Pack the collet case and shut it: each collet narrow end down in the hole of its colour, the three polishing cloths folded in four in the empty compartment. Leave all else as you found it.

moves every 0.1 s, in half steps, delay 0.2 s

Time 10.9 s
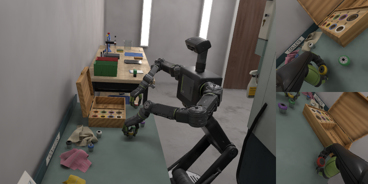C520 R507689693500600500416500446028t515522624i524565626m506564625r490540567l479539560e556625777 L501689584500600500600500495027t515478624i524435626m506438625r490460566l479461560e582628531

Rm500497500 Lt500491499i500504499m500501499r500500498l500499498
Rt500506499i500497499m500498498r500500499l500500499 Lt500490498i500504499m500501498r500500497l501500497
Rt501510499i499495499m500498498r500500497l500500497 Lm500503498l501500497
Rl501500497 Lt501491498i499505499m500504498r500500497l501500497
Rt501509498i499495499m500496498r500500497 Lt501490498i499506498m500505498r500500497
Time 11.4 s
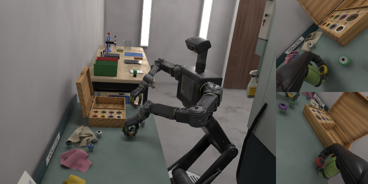C520 R507689693500600500416500446024t515523624i524564625m506560625r490540566l479539559e556625777 L501689584500600500600500495023t515476624i524437625m506439625r490460564l479461558e582628531

Rt501510498i499494498m500495498r500500497l501501497 Ll500500498
Rt501511498r500500497 Lt501489498i499507498m500505498r500500497l500500498
Rt500512497i499492498m500494498r500500497l500500498 Ll500500498
Rr500500497l500500498
R503488499l500500498 Lr499499497l500499498
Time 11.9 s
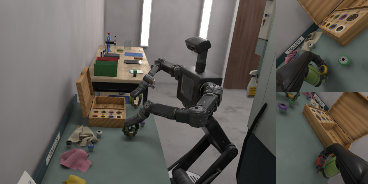C520 R507689693500600500416500446022t515524624i523563625m506559625r490540561l479540555e556625777 L501689584500600500600500495023t515476624i524437625m506439624r491460560l479461554e582628531

R503472499r500501497l500501498
R503454499
R503438499
R500422496t502514497m500494498r499501499l500501499 Lt502489498m500505499r500498499l500499499
R495412488t502516496i499491497m500493497
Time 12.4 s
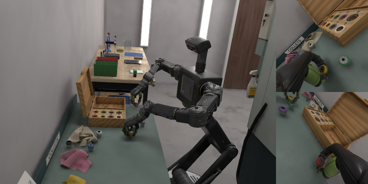C520 R507682693500600500416500446022t514524624i524563625m506559625r490541558l479540552e557623778 L501689584500600500600500495023t515476624i524437625m506439624r490459557l479460552e582628531

R481420472t502518496r500501499l500501499e454488480
R460440451r500501499e426486460 Le497496501
R444464436e411490445
R440484431r500501499e413496437
R439492428e422492435
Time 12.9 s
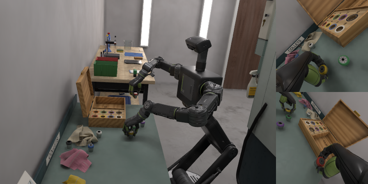C520 R500664686500600500416500446021t515525624i524563625m507559625r490542556l478542551e543621770 L501689584500600500600500495022t516476624i524437625m506440625r490458556l478459551e582628531

R440496426e428492431
R440496426e434496428
R440496426e439504424
R439494428e449502427
R439496428e453498422
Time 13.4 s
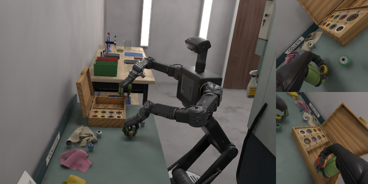C520 R483663666501600500416501446021t515525624i524563625m507559625r490543556l478542551e524620751 L501689584500600500600500495022t516476624i524437625m506440625r490458556l478459551e582628531

R439496428
R439492428 Lm500504498
R438498430
R438496430
R438496430
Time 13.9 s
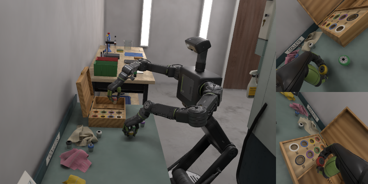C520 R465663646501600500416501446021t515525624i524563625m507559625r490543556l478542551e513619729 L501689584500600500600500495022t516476624i524437625m506440625r490458556l478459551e582628531

R439496428
R441496432
R444494436
R452500447
R464508462
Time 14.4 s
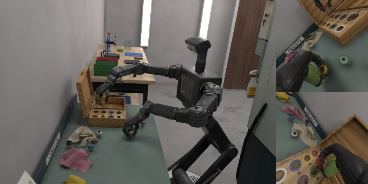C520 R450663628501600501416501446021t515525624i524563625m507559625r490543556l478542551e509619708 L501689584500600500600500495022t516476624i524437625m507440625r490458556l478459551e582628531

R477514479
R492516493t503517496i498490497
R499512502
R502504505
hold
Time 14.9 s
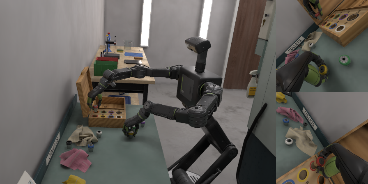C520 R441666618501600501416501446021t515525624i524563625m507559625r490543556l478542551e510620691 L501689583500600500600500495022t516476624i524437625m507440625r490458556l478459551e582628531

R503498504
hold
R503502504
R502510505
R498518508m499494498
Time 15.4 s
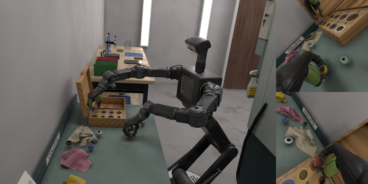C520 R441667618500600500416500447021t516525624i524563625m506559625r490543556l478542551e510621692 L501689584500600500600500495022t516476624i524437625m507440625r490458556l478459551e582628531

R498520508
R499516506
R501512507
R501508507
hold
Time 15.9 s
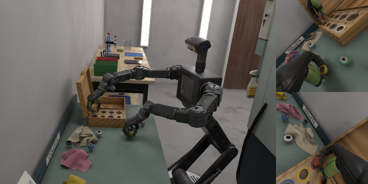C520 R440672619500600500416500446021t516525624i524563626m506558625r490543556l478542551e510623692 L501689584500600500600500495022t516476624i524437625m507440625r490458556l478459551e582628531

hold
Rt501517495m500495498
Lm499503499
hold
hold
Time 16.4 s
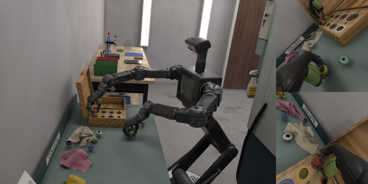C520 R440674620500600500416500447021t516525624i524564626m506558625r490543556l478542551e510624692 L501689584500600500600500495022t516476624i524437625m507440625r490458556l478459551e582628531

R504496505
hold
R503496504
hold
hold
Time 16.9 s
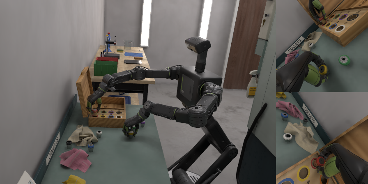C520 R440674620500600500415500447021t515525624i524564626m506559625r490543556l478542551e510624693 L501689584500600500600500495022t516476624i524437625m506440625r490458556l478459551e582628531

R504504502
R503510499
R503514499
R502512501
hold
R503500504
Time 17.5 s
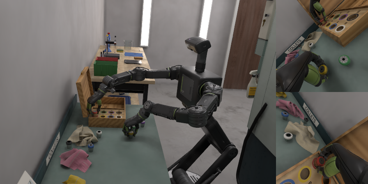C520 R440677620500600500416500446021t515525624i524564626m506559625r490543556l478542551e510626692 L501689584500600500600500495022t516476624i524437625m506440625r490458556l478459551e582628531

hold
hold
Rt500513497i499491497m500496498
Rt500504499i500497499m500499499
Rt500499500i500501500m500501500
Rt501497500i499503500m500503500
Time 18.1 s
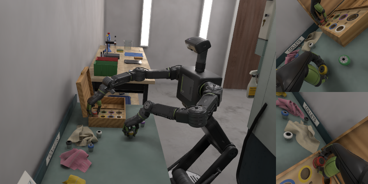C520 R440677620500600500416500446022t515525624i524564626m506559625r490543556l478542551e510626692 L501689584500600500600500495022t516476624i524437625m506440625r490458556l478459551e582628531

Rt501495500i499505500m500505500
Rt500493500i499509500m500513500r500500503l500499504
Rt500495500i500506500m500514500r500499504l500499503
Rt500499500m501514500r500498507l501498506
Rt500504500m501512501r500499504l500499503
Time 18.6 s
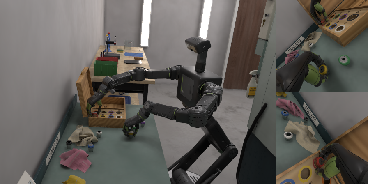C520 R440677620500600500416500446037t515517624i523573626m506566624r490542558l478541554e510626692 L501689584500600500600500495022t516476624i524437625m506440625r490458556l478459551e582628531

Rm501509501r500500504l500500503 Li498508498
Rr500500502l500500502
Rr500500502
R499504502m500508502r500500502
Rr500500502l501500501
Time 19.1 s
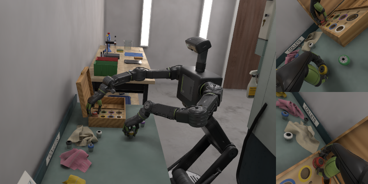C520 R440677620500600500416500446036t515521624i524573626m507572624r490541564l478540558e510626692 L501689584500600500600500495022t516476624i523437625m506440625r490458556l478459551e582628531

Rm500508503r500499501
Rt500495500i500504500m500514502r500499501
R501500503m500515502
R501494503i500504500m499516502 Lt500488497m501502499
R498480504m499515502
R500464504
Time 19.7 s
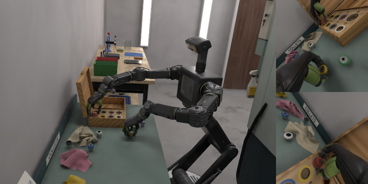C520 R440676619500600500416500446044t515517624i524576626m507576625r490540566l479539559e510626692 L501689584500600500600500495022t516476624i523437625m506440625r490458556l478459551e582628531

R504446509
R516440516m500496500
R538454539m501490499
R559474564m501490499
R565490576
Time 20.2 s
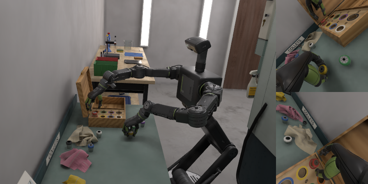C520 R442665621500600500416500446050t515516624i524577626m506586626r490540566l479539559e509619700 L501689583500600500600500495022t514475624i523437625m507439625r490458556l478459551e582628531

R566494575
R567496573 Lt502489498m500504499
R568496571
R573498567
R578498563501496498500
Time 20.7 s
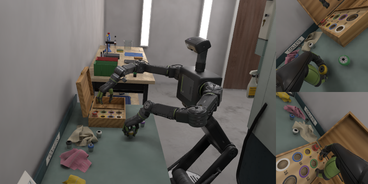C520 R459662641499600500415499447047t515516624i524577626m507578626r490540566l479539559e512619727 L501689584500600500600500495022t515476624i523437625m507439625r490458556l478459551e582628531

R584500555501490498500
R586502547501484498500
R589504541501480498500
R592504536501480498500
R590504531501480498500
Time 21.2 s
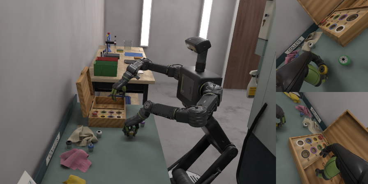C520 R481662656499600500420499440047t515516624i524577626m507578626r490540566l479539559e521620747 L501689584500600500600500495023t515476624i523437625m507440625r490458556l478459551e582628531

R582502529501482498500
R569502524501486498500
R554502518501488498500
R531500510
R510498503500498500500
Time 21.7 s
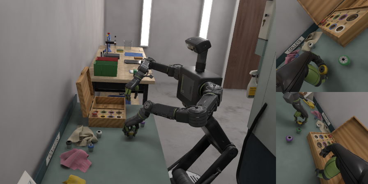C520 R502663663500600500431500428047t515516624i524577626m507578626r490540566l479539559e529621758 L501689584500600500600500495023t515476624i523437625m507440625r490458556l478459551e582628531

hold
hold
R503498499
hold
L502488501
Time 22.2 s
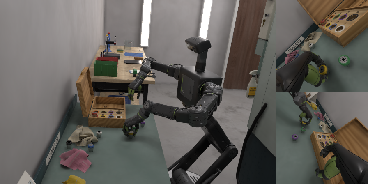C520 R504663664500600500432500427047t515516624i524577626m507578626r490540566l479539559e530621758 L501689584500600500600500495022t515476624i523437625m507440625r490458556l478459551e582628531

L502472501
L502452501t503487497
L502436501t503488498m499503499
L497422505t502487497i499509497
L483414514t502485496i499510496m500504498
